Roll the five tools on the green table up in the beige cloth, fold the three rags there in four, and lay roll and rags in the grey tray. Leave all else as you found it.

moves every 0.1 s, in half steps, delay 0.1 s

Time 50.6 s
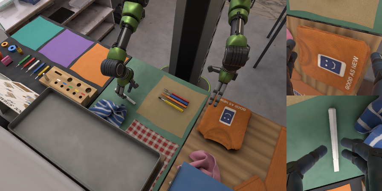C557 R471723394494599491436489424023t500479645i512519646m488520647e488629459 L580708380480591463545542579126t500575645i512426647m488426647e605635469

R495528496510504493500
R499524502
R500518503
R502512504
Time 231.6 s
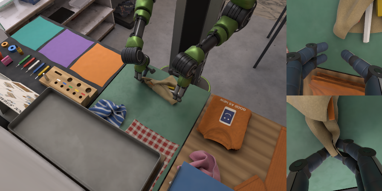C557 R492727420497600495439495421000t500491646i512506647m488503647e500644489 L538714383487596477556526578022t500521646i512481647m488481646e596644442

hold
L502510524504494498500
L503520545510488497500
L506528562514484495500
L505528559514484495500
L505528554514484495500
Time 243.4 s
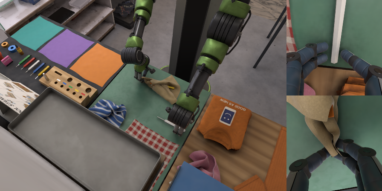C557 R491727420499600495439495421000t500492646i512506647m488503647e500644490 L538728348498600495552506585022t500520646i512481647m488481647e570628400

R500498503496500489500 L502466511491498506500
R500498503496500489500 L503468512491498506500
R499498502496500489500 L502472517491498506500
R499498502496498489500 L499474527491496506500
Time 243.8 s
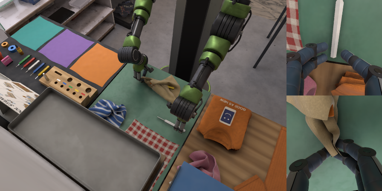C557 R492727420506600492439497421000t500492646i512506647m488503647e500644490 L538722350494599489550512586022t500520646i512481647m488481647e576634409

R499498502493498490500 L497474543492494504500
R500498503491500488500 L494474568494494505500
R500498503490500487500 L492474590494494505500
R499498502491500486500 L489476607494494505500
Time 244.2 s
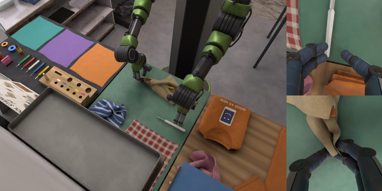C557 R492727420513598488439498421000t500492646i512506647m488503647e500644491 L537718359492598485547518587022t500520646i512481647m488481647e582640422

R499498502491500486500 L489478614494492505500
R499498502491500486500 L487484613495492506500
R500498503491500488500 L487490606496492505500
R500498503491500488500 L490496593500494503500
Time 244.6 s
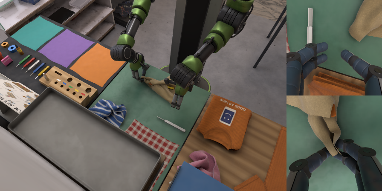C557 R491727420521596483439499421000t500492646i512506647m488503647e499644492 L534715379490598480542522588022t500520646i512481647m488481647e591644437

R500500503493500490500 L491500581504494501500
R499500502494500491500 L492504574508494499500
R499500502496500492500 L491508571510492497500
R499498502493500492500 L492512567510492497500
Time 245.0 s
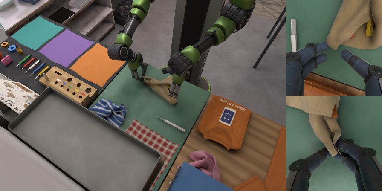C557 R491727420527594479439500421000t500492646i512506647m488503647e499644492 L533715392491598483539519590022t500520646i512481647m488481647e595644442

R500498503493500492500 L494514564510492497500
R500500503493500492500 L496520562510494497500
R502500501496500492500 L496520555507494498500
R502500501496500495500 L497516538506496499500
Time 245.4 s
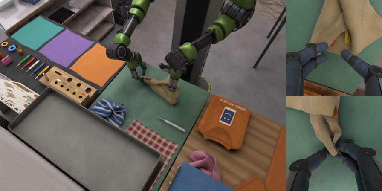C557 R491727421531592476439500421000t500492645i512506647m488503647e499644492 L532718403494599488535514593022t500520646i512481647m488481647e597645444

hold
L501502506
hold
L502500501500500500500
L503500502t500499500i500501500m500502500
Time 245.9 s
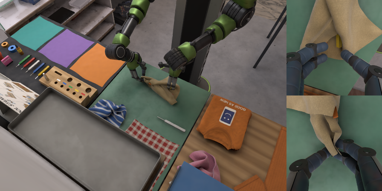C557 R491727420532591475439500421000t500492645i512506647m488503647e499644492 L531719405494599489534512593022t500520646i512481647m488481647e597645444

L514508501501496498500m500501500
L526518499504492498500
L533524500506488499500
L530524500506486499500
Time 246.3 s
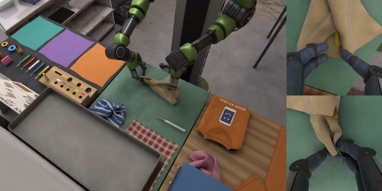C557 R491727421532591475439500421000t500492645i512506647m488503647e499644492 L535722405495599491531510595020t500519646i512482647m488482647e598645445

L524522501506486499500
L516520499504486498500
L508518499504490498500
L502514501504492498500
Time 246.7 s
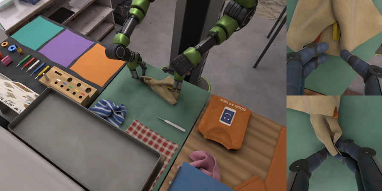C557 R492727421532591475439500421000t500492645i512506647m488503647e499644492 L538725405497600493524507597020t500519646i512482647m488482647e599645445

L496514502
L495512504504496498500
L492510504
L492506504504496498500
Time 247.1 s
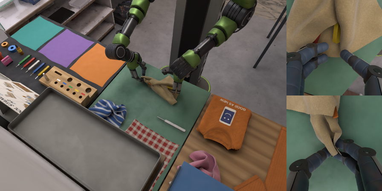C557 R491727420532591475439500421000t500492645i512506647m488503647e499644492 L537728405498600496521504598020t500519646i512482647m488482647e597645443

L489504504
L488502503
L486500505
L485500504
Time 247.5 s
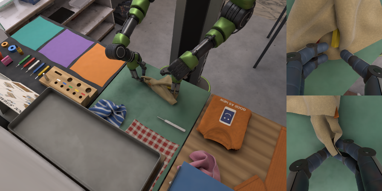C557 R491727420532591475439500421000t500492645i512506647m488503647e499644492 L535729406499600497519503598020t500519646i512482647m488482647e595644442

L484500505
L482500504
L479498504
L479498504
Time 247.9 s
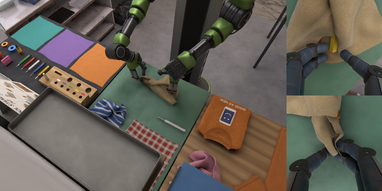C557 R491727421532591475439500421000t500492645i512506647m488503647e499644492 L532729406499600497519503598020t500519646i512482647m488482647e593644441

L485500504
L493500502
hold
hold
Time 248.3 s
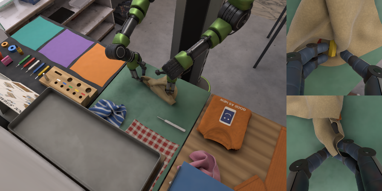C557 R491727421532591475439500421000t500492645i512506647m488503647e499644492 L530729406499600497519503598020t500519646i512482647m488482647e592644440

hold
hold
hold
L500500500
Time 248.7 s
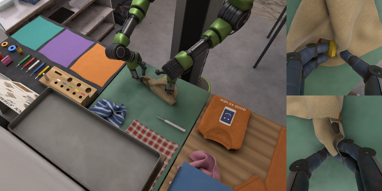C557 R491727421532591475439500421000t500492645i512506647m488503647e499644492 L530729406499600497519503598020t500519646i512482647m488482647e592644440

hold
hold
hold
hold
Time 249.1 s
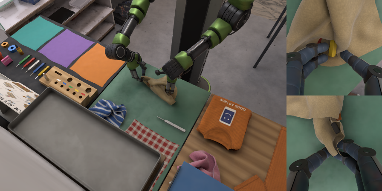C557 R491727421532591475439500421000t500492645i512506647m488503647e499644492 L529729406499600497519503598020t500519646i512482647m488482647e592644440

hold
hold
hold
hold
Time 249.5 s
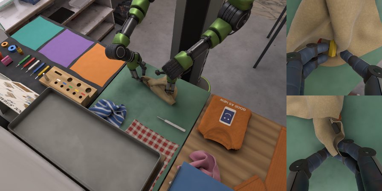C557 R491727421532591475439500421000t500492645i512506647m488503647e499644492 L529729406499600497519503598020t500519646i512482647m488482647e592644440

Lt500497500i500502500m500504500
Lt500495500i500505500m500506500
Lt500495500
Lt500495500i500505500m500506500
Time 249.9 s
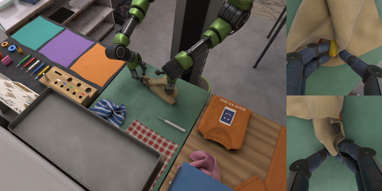C557 R491727421532591475439500421000t500492645i512506647m488503647e499644492 L529729406499600497519503598012t500515646i512485647m488486647e592644440

Lt500495500i500502500m500506500
Lt500494500i500500499m500506500
Lt500493499i500500499m500501499
Lt500494497i500506498m500506497
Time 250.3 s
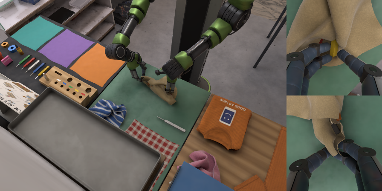C557 R491727421532591475439500421000t500492645i512506647m488503647e499644492 L529729406499600497519503598009t500513647i512484647m488489648e592644440

Lt500489495i500511497m500510496
Lt500488494i500513496m500512495
hold
Lt500487494i500514495m500507497
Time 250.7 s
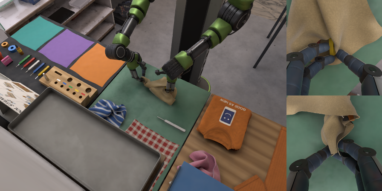C557 R491727420532591475439500421000t500492645i512507648m488503647e499644492 L529728406498600497519503598003t500510645i512484647m488496645e592644440

Lt500489495
Lt500495498i500510497m500501500
R500498500 Lt500499500i500507498m500498501
hold
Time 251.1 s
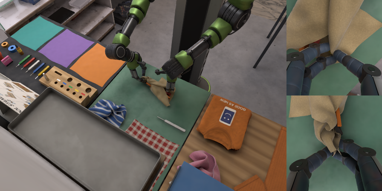C557 R491727421532591475439500421000t500493645i512506648m488502647e499644492 L529728406498600497519503598000t500507643i512486647m488498644e592644440

hold
hold
hold
hold
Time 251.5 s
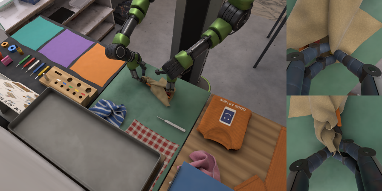C557 R491727421532591475439500421000t500493645i512506648m488502647e499644492 L529728406498600497519503598000t500508643i512486647m488497644e592644440

hold
hold
hold
Lt500499500i500506498m500498501
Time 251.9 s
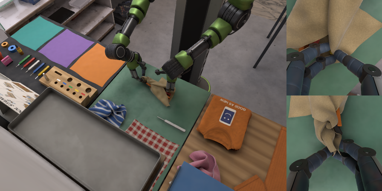C557 R491727421532591475439500421000t500493645i512506648m488502647e499644492 L529728406498600497519503598000t500508643i512486647m488497644e592644440

L503504502t500504501i500502499m500493502
L503502502t500510502i500496500m500486502
L502500501t500512502i500494500m500485502
L502496501t500511501i500494500m500489501
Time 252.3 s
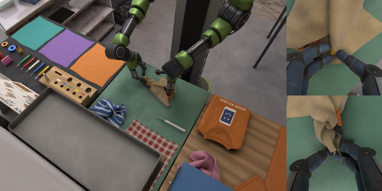C557 R491727420532591475439500421000t500493645i512506648m488502647e499644492 L529728406499600497519503598014t500516645i512483647m488486646e592644440

Lt500506500
L502494501t500502500
hold
Lt500499500
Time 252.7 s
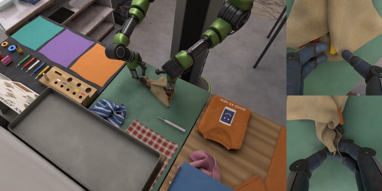C557 R491727420532591475439500421000t500493645i512506648m488502647e499644492 L529728406499600497519503598025t500522645i512480647m488480647e592644440

L502500501
hold
L502498501
L503486502496502502500
L506474505495506504500
L511466506493508502500
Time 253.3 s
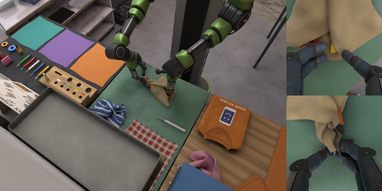C557 R491727420532591475439500421000t500493645i512506648m488502647e499644492 L530726406498600495520505598024t500521645i512480647m488480647e594644441

R502498501 L514466505493508502500
R502496501 L512468501493508502500
L513474500492508504500
R502494501499498502500 L512478494
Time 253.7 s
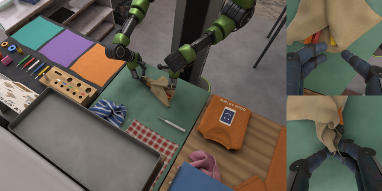C557 R491726420532591475439500421000t500493645i512506648m488502647e499644492 L532720406496600492525509596024t500521645i512480647m488480647e598645444

R502494501 L516482492493506502500
R502490501499498504500 L520484487493504502500
R503488500498498506500 L522486484493506502500
R503486500498498506500 L525486481493504502500
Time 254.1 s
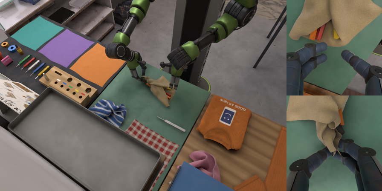C557 R491725420530592475440498420000t500492645i512506648m488502647e500644493 L534717404494599488528513595024t500521645i512480647m488480647e600645446

R504484498498498506500 L527488478493506502500
R504482498498500506500 L529488475493506502500
R505480496498498506500 L532488471493506502500
R505478496 L532488471494504501500
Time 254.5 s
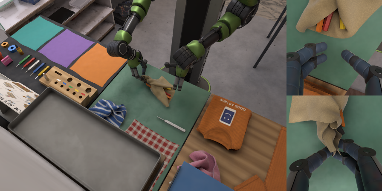C557 R492722420527593474441495420000t500492645i512506648m488502647e501644495 L539715400491598485531517593024t500521645i512480647m488480647e603644448

R505476496498498506500 L535490471494504501500
R505476496496498505500 L533490470493504502500
R506474495494498508500 L533490470493506502500
R506474495494498508500 L532492471493506502500
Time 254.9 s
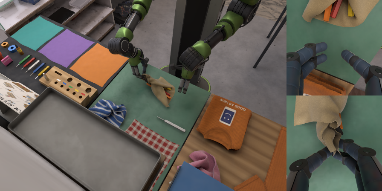C557 R493718419525593473442492419000t500492645i512506648m488502647e501645497 L545714394490598481533521592024t500521645i512480647m488480647e604644450

R506474495494500508500 L531492473493506502500
R506474495495500506500 L528494473493504502500
R508474493495498506500 L527494475492504501500
R508474493495498506500 L523494477493504500500
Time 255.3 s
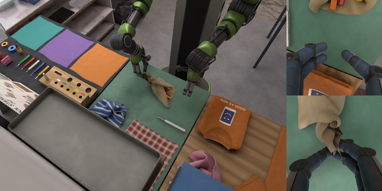C557 R494714418520593470443486419000t500492645i512506648m488502647e502645499 L550713389488597478536525590024t500521645i512480647m488480647e604644452

R506474495494498508500 L519494482494504501500
R509474494494500508500 L515494484496504502500
R509476494494500508500 L514496488
R512476491497500508500 L513496490497502500500
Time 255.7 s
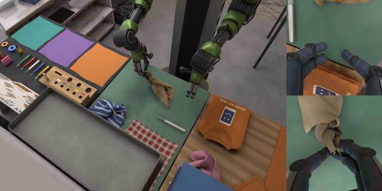C557 R495709416516593467444481419000t500492645i512506648m488502647e503644502 L553712386486596476538528588024t500521645i512480647m488480647e604644453

R513474490497500508500 L513496490498502499500
R514474488497500508500 L511496488498502499500
R515472486496500509500 L510496487498502499500
R517472488497500508500 L510496490
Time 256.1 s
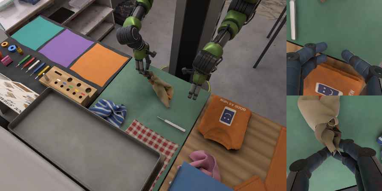C557 R497705414511593466445477420000t500492645i512506648m488502647e503644502 L555711384486596475539528588024t500521645i512480647m488480647e604644453

R518472486497500508500 L509496492497502500500
R518472486497500508500 L508496493
R519472485496500509500 L506498495
R520470483494500508500 L506498495498502499500
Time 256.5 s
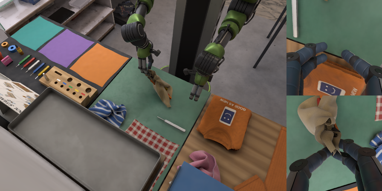C557 R500700411507593464446473420000t500492645i512506648m488502647e503644502 L556711382486596474539529587024t500521645i512480647m488480647e604644453

R520472483494500508500 L504498495
R516480489
R508490496498500503500
hold
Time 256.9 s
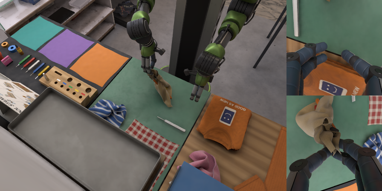C557 R503697409503592462447469421000t500492645i512506648m488502647e502644502 L556711381486596474540529587024t500521645i512480647m488480647e604644452

hold
hold
hold
hold
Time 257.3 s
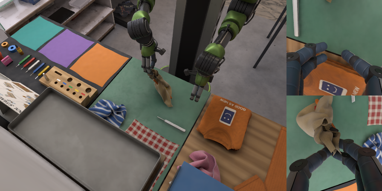C557 R503697409503592461448468421000t500492645i512506648m488502647e502644502 L556711381486596474540529587024t500521645i512480647m488480647e604644452

hold
hold
hold
hold
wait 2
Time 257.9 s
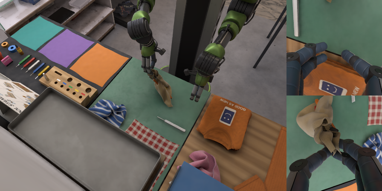C557 R503697409503592461447469421000t500492645i512506648m488502647e502644502 L556711381486596474540529587024t500521645i512480647m488480647e604644452

hold
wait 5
L492504504506504509500
L482508507512506517500
L473512509519508522500
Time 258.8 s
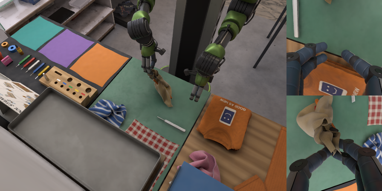C557 R503697409503592461448468421000t500492645i512506648m488502647e502644502 L555711382482596477541528587024t500521645i512480647m488480647e603644452

L470512510520510523500
L470512510520510523500
L470512510519510522500
L472512511519508522500
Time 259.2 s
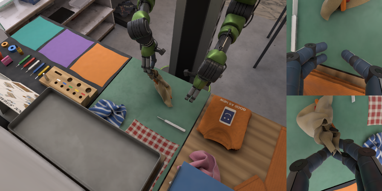C557 R502697409503592461447469421000t500492645i512506648m488502647e502644502 L549714383468594490542523588024t500521645i512480647m488480647e601644448

L472514511519508522500
L470512510519508525500
L470514510519510525500
L470514510519510525500
